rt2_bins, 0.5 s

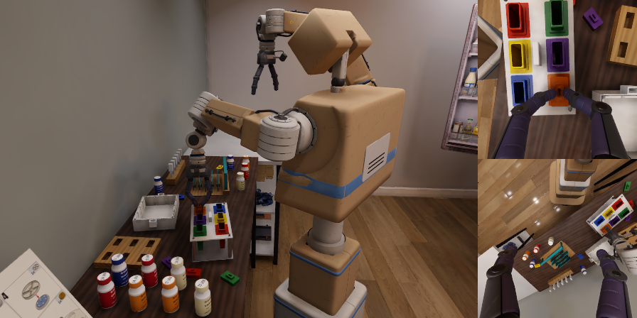R 380 -137 512, 2 0 -100, 0 100 0, 126, tips 0 -74 146, 0 74 147. L 426 193 124, -21 18 -96, 66 75 -1, 9, tips 0 17 146, 0 -9 146. Base. Camera -380 870 683, 63 -70 -35, -75 -67 -1

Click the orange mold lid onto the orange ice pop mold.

0 127 127 128 128 128 128 0 128 128 128 128 128 128 126 128 116 128 128 128 255 128 128 128 128 129 128 128 128 128
